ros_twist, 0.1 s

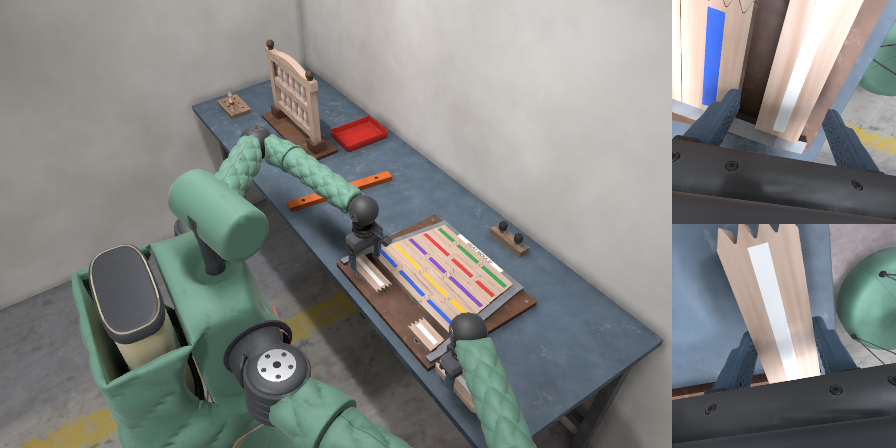R 534 -293 792, 0 0 -100, -100 -5 0, 54. L 538 188 806, 0 -1 -100, -99 -13 0, 84. Camera -51 -843 2068, 32 66 -68, 88 -48 -6

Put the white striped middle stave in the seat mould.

right_twist: {linear: {x: 0.000, y: 0.171, z: 0.082}, angular: {x: 0.00, y: 0.00, z: -0.01}}
right_gripper: {position: 0.041}
left_twist: {linear: {x: 0.078, y: 0.257, z: 0.014}, angular: {x: 0.00, y: -0.01, z: 1.05}}
left_gripper: {position: 0.084}
